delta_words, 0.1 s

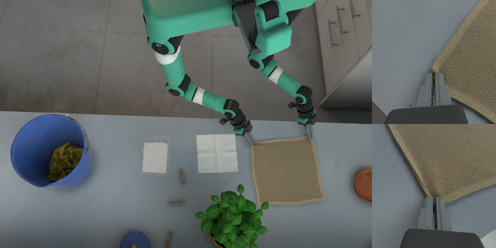R 310 1474 479, 48 81 -32, -46 -8 -88, 3. L 582 1474 506, 35 82 -46, -73 -8 -68, 3. Base. Camera 1491, 1 93 36, 100 -1 0

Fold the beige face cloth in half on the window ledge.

R left 5 up 10 away 21 tipaway 3 ccw 4 tipright 1 open 2 L left 4 up 10 away 21 tipaway 2 ccw 4 tipright 3 open 2 B500500500
